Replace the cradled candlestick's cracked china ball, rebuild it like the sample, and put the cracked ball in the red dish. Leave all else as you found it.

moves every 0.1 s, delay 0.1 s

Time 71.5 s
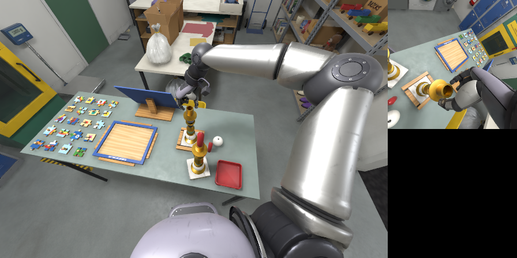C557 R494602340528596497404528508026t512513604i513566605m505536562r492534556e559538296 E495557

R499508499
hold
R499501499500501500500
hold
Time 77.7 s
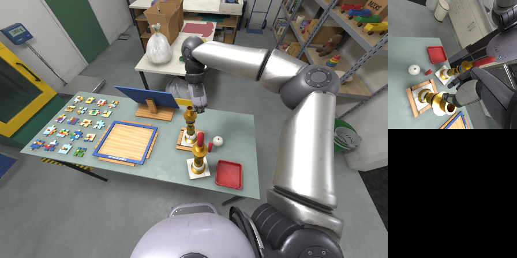C557 R503598338498596528508528404006t512526604i513552605m505537562r491534556e556546301 E495557

R489492502500568500500e511493493
R487496502500570500500e512492492
R486498503499570500500
R486499503500570501500
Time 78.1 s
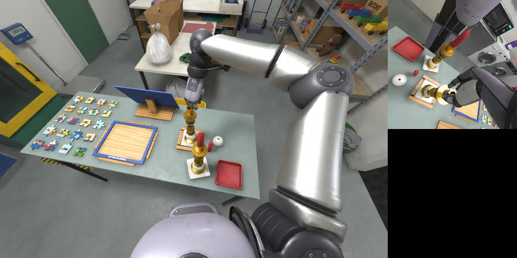C557 R501595338518596522441528424006t512526604i513552605m505537562r491534556e559543298 E495557

R487500504500570501500
R487501504500571501500
R488500504500571501500e503476484
R488500504500568501500
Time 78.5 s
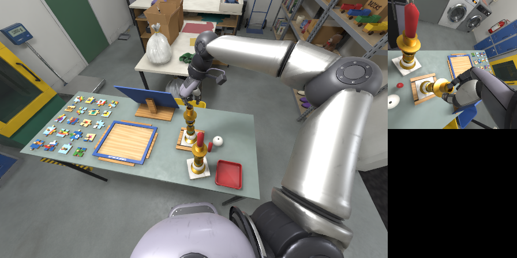C557 R497596339528596504405528487006t512526604i513552605m505537562r491534556e561537294 E495557

R489500504500564501500
R491500503500552501500
R494500502500539501500
R497500501501524501500
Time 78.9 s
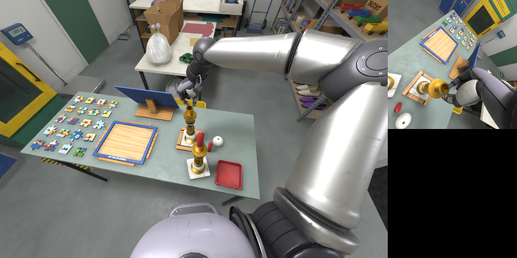C557 R494596340524596485417528549006t512526604i513552605m505537562r491534556e557528289 E495557

R498500500
hold
R499499499500501500500
hold
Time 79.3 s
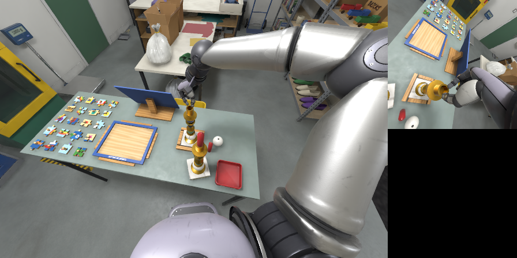C557 R494596340521596483426527561006t512526604i513552605m505537562r491534556e556526288 E495557

hold
R499502499t501497500i500503500
R499504499t501489501i500511500
R499507499500500499500t500487500i500513500
R499508499
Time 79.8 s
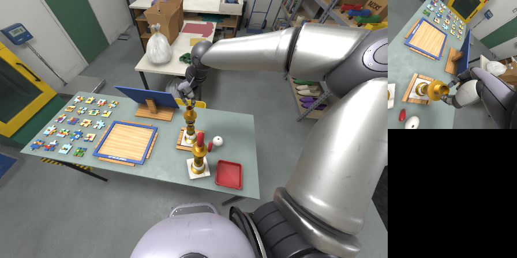C557 R494597340521596483426527561018t513518605i513561606m505537562r491534556e556527288 E495557

R499512499
R500515500t500498500
R500516500
R500515500
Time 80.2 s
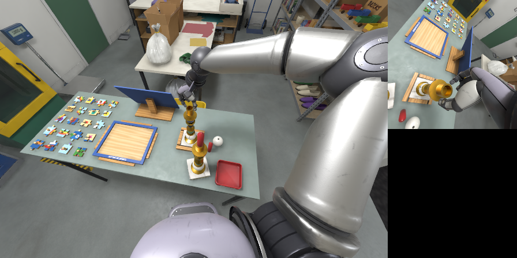C557 R494602340522596482426528561026t512513604i513566606m505537562r491534556e555527289 E495557

R499510499
hold
hold
hold
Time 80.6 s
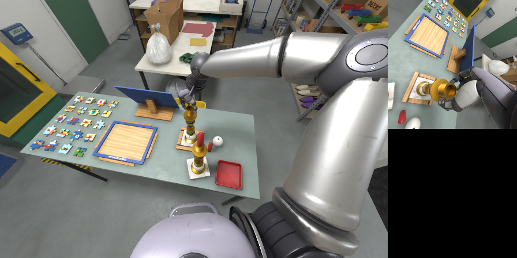C557 R494604340522596482426528561026t512513604i513566606m505537562r491534556e555528290 E495557

hold
Rt500509500i500491500
Rt500513500i500488500
Rt500512500i500488500
Rt501502499i501496499r500500499
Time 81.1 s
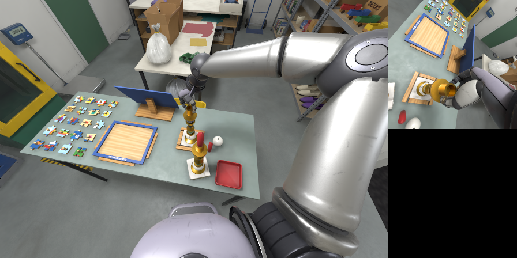C557 R494604340521596483426528561017t512519605i512560606m505537562r491534556e555528290 E495557

Rt501506498i501492497m500500497r500500498
Rt501507498
R499498499t501510498i501489498r500500497
R499496499m500500497
R499494499r500500498
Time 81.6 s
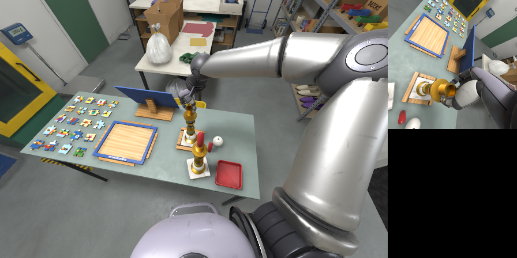C557 R494604340521596482426528561017t512519604i512560605m505537559r491534553e555528290 E495557

R499493499m500500497r500500498
R499493499m500500497r500500498
hold
Rm500500498r500501498
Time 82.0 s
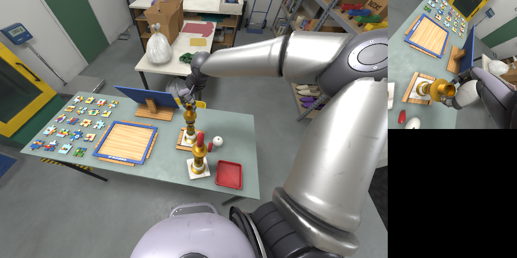C557 R494603340521596483426527561016t513520604i512560606m505537556r491534550e555527289 E495557

Rt500506499i501492498m500501498
Rt500505499i501494499m500501500
Rm500500501r500501500
Rm500499502r500500501
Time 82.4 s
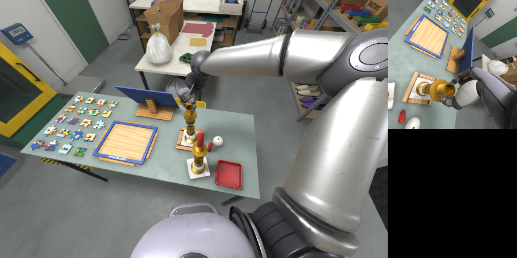C557 R494603340521596483426528561017t513519604i513560606m505538554r491535549e555527289 E495557

R499495499m500499502
R500489499
R503484501
R510482504500502501500e512500496
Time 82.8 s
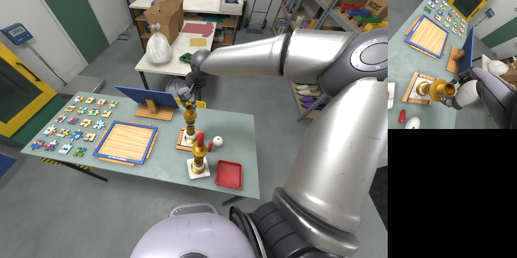C557 R494601340522596482426528561016t512520604i513559606m505537556r491535550e555527289 E495557

R521488508500504501500e517504496
R534501514500506501500
R543516518500508501500t500507499i500493498
R548530520501508502500i500492498m500501499
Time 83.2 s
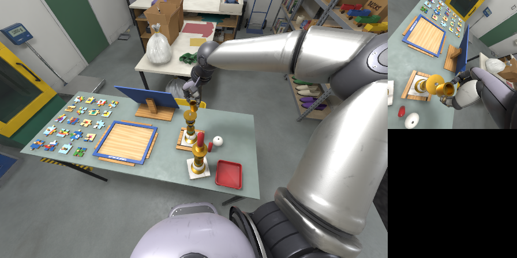C557 R501598344520596482428527564016t512520604i513559606m505537556r491535550e561529288 E495557

R547540519501508502500t500508499i501491498r500501499
R545547518501508501500t501509498m500501498r500501498
R542552517501508501500i502491498m500500498
R539554516501507501500m500500498r500501498
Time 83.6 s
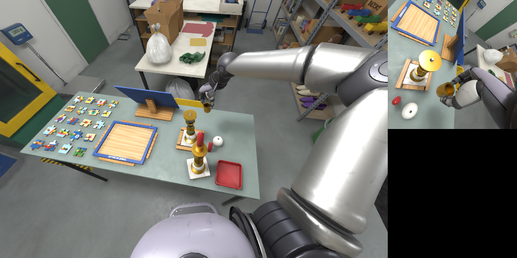C557 R516611350516597481434525571016t512520604i513559605m505538555r491536549e568535289 E495557

R538555515501507501500e515531511
R537556515501507501500
R537556515501507501500
R537557514501507501500
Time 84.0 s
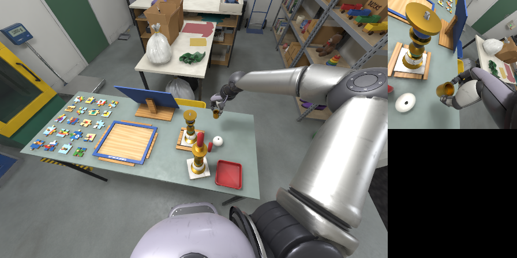C557 R528629355513597480439524576015t513520604i513559605m505537553r491536547e572546293 E495557

R534558513501506501500
R529560511501505500500
R521558508501504500500
R513553504
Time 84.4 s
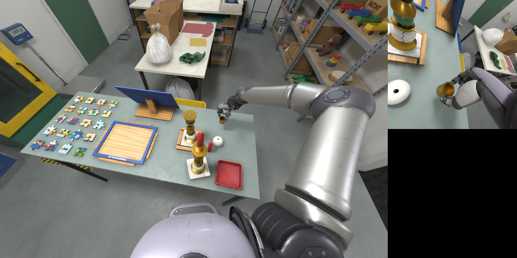C557 R539648360510597480444523580015t513520604i513559605m505537553r491536547e573558297 E495557

R506541501
R502529500
R500516499
hold
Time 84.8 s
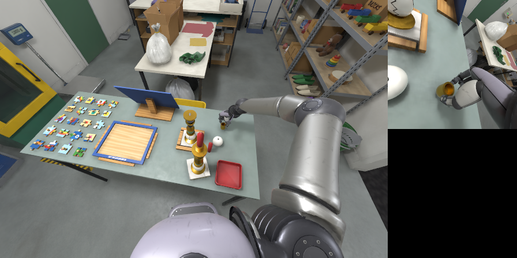C557 R541662360510597480445522581015t513520604i513559605m505537553r491536547e572566299 E495557

R499502499
hold
hold
R499501499500499500500t500507499i500494499
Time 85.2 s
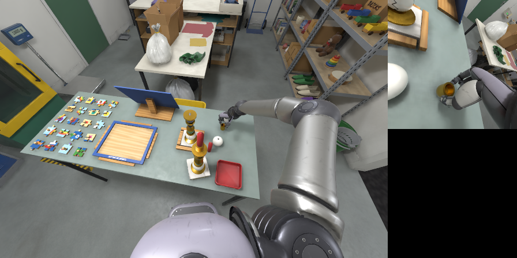C557 R541663361510598480445522581016t512519604i513558605m505537553r491536547e572567299 E495557

R499501499500498500500t500503500i500498500
R499501499500497500500t500499500i500501500
R499501499500497500500t500498500i500503500
R499500499500497500500t500497500i500504500
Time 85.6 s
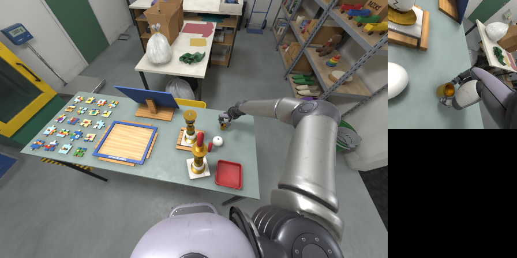C557 R541663361510598481443522580018t512517605i513559605m505537553r491536547e572567299 E495557

R499498499500497500500t500497500i500505500
R499492499500499500500t500489500i500512500m500499504r500499504
R499484499t501482500i500519500m500500505
R496471498500502501500t501482500i500518500m500500505r500499504
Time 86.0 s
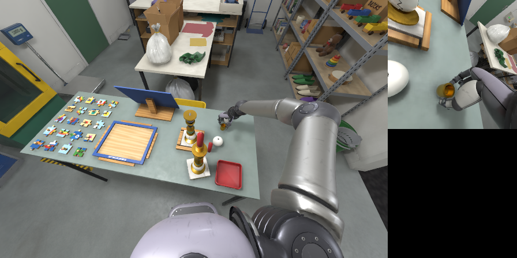C557 R541662361510598481442522578029t512511605i513568605m505537555r491536549e573567298 E495557

R491458496499502503500m500500505r500499504e509475490
R479451492498500508500m500499504r500499504e513479488
R468449489497496512500t500499500
R459450486496492515500m500500502r500499502
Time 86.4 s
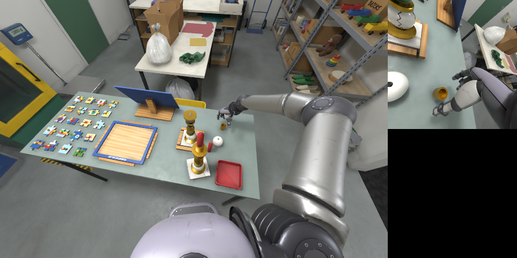C557 R537650359506598480441520579051t513496605i513583605m505536561r491534554e576560295 E495557

R455450485495491516500
R453450485495490517500
R453449485494491517500
R453450485493491517500
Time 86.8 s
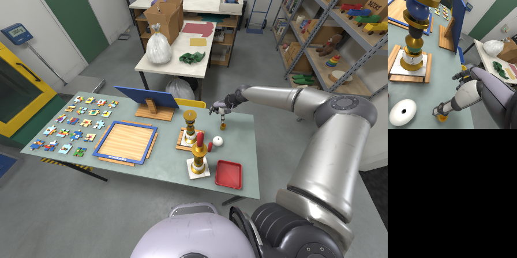C557 R523634355491596475431512572051t513496605i513583605m505537562r491534555e578557293 E495557

R454450485493491516500
R453451485492492516500
R454454484493492515500
R457468480494494512500
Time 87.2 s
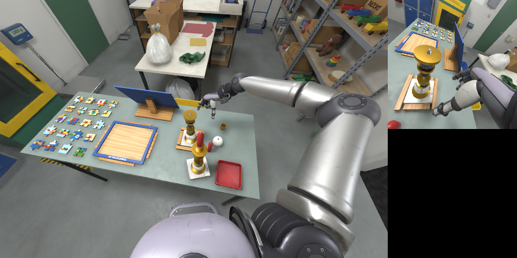C557 R508618350477591466423505564051t513496605i513583605m505537562r491534555e577556294 E495557

R462483475495496509500
R470495475e500503501
R479501478e501502500
R488502486
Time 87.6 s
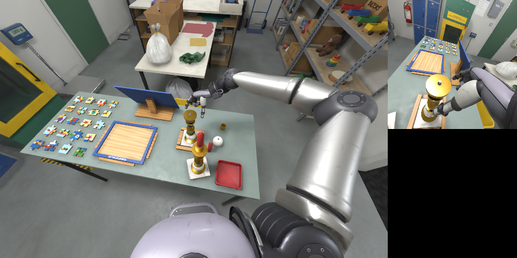C557 R496612343470587460420500561051t513496605i513583605m505537562r491534555e576556294 E495557

hold
hold
hold
hold
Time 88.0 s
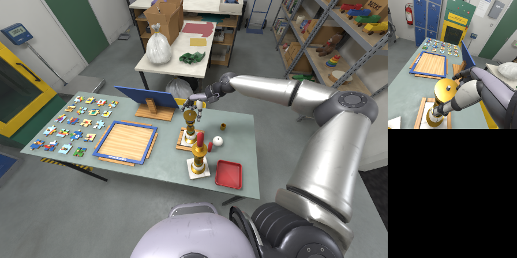C557 R494613341470587460420500561051t513496605i513583605m505537562r491534555e576556294 E495557

Rt500507500i500491500
Rt500511500i500488500
Ri500489500
Rt500509500i500491500
Rt500498500i500498500
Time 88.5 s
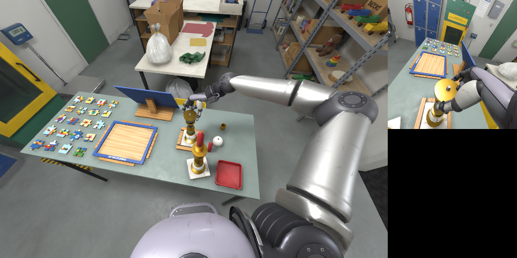C557 R494613341470587460420500561037t513505605i513573605m505537562r491534555e576556294 E495557

Rt500503500i500494500m500500499r500500499
Rt500509500i501489500m500500497r500500497
Rt500512500i501487500
R499497498t500512499i501486499m500500497
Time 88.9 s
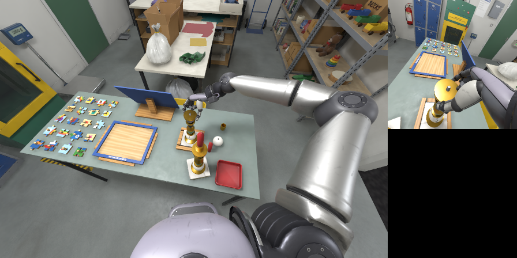C557 R494613341470587460420500561036t513506605i513571606m505537560r491534553e576556294 E495557

R499492498m500500497r500500498
R499481498r500500498
R499467499t501511500m500500497r500500498
R505462499r500500498
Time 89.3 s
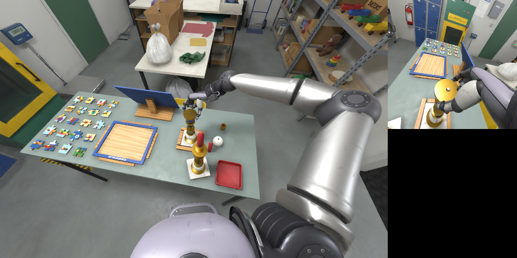C557 R494609341470586460420500561035t512506605i513571606m505537557r491534551e577554293 E495557

R516466500
R531480502500501500500t501513500i501488499m500500498r500501498
R547497504500503500500
R556516505500507500500
